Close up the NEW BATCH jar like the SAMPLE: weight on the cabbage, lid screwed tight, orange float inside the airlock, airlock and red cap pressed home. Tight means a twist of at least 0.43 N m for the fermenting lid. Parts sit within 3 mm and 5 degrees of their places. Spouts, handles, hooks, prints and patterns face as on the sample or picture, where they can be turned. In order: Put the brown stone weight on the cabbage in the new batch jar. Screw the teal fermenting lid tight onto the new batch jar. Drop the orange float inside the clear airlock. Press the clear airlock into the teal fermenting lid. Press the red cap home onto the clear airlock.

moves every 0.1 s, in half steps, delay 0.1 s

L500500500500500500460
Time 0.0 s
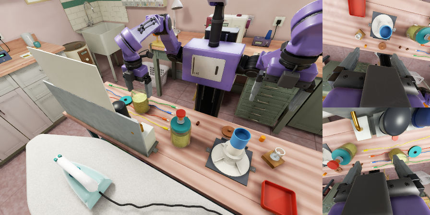C544 R466601378500600500414500551094e493554457 L576585335500600500414500551094e634560387

R498500504 L501504503500500500460
R493498510 L499510506500500500466
R476494528 L500532518
R454490553 L498562533497500501500
R435486577 L498592546496500503500
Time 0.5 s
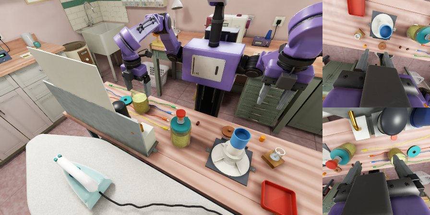C544 R463600382500600500414500551094e492553460 L576589337500600500414500551042e638561387

R420484593 L496612559496500503500e575548490
R415482602 L496622563496500503500e572556488
R410482607 L495626565496500503500e563558488
R409484606 L495628565496500503500e555556490
R409488606 L495628565496500503500e548554491
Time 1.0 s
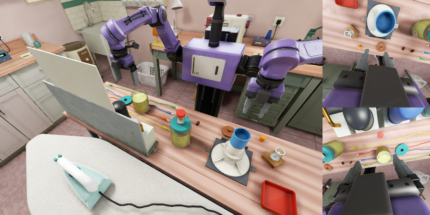C544 R448597399500600500414500551094e487548472 L575610347499600497414501551042e649569386

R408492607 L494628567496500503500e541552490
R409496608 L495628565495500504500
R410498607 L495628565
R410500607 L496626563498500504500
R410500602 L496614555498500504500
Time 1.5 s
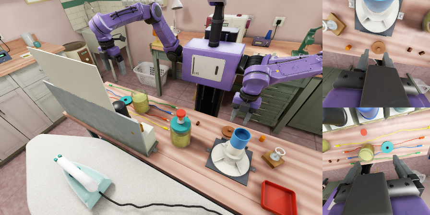C544 R429596421500600500414500551094e480547486 L574637360497600493414501550042e657579384

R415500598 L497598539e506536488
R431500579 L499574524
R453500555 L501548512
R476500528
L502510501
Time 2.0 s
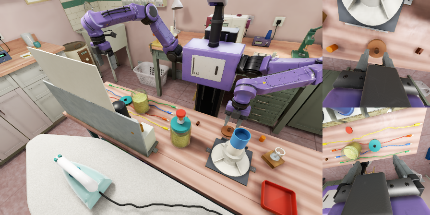C544 R414596437500600500414501551094e474549495 L574653367496600493414500550042e659585381

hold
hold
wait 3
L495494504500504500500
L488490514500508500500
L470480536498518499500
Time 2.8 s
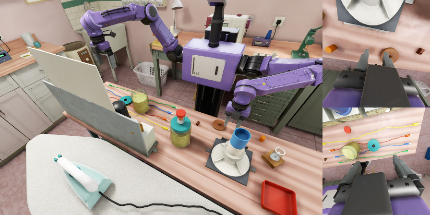C544 R414596438500600500414500551094e474549496 L574654367495600493414500551042e658585381

L453476559498526499500
R499500502 L451488564500526500500
L457508556500522500500e456480484
L474520536
L486520518
